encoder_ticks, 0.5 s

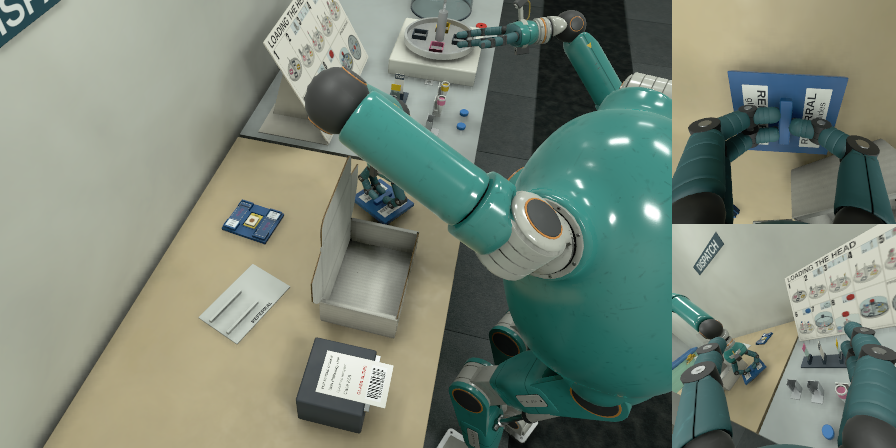R joints 20 45 39 121 -71 64 -102, 465 -308 238, 63 77 -7, 68 -59 -43, 126, tips 0 -75 146, 12 74 147, -12 74 147. L joints 138 46 -121 115 104 -49 76, 429 69 27, 2 0 -100, -99 13 -2, 7, tips 0 13 128, 12 -11 130, -12 -11 130. Torso joints 402. Base. Camera -61 797 925, 43 -50 -75, -76 -65 0
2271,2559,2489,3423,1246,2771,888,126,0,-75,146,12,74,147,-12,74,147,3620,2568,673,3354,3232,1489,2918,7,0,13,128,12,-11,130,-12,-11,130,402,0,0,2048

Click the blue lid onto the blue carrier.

2273,2562,2490,3426,1246,2769,893,126,0,-75,146,12,74,147,-12,74,147,3626,2577,634,3174,3278,1424,2943,0,0,6,124,12,-5,127,-12,-4,127,401,0,0,2048
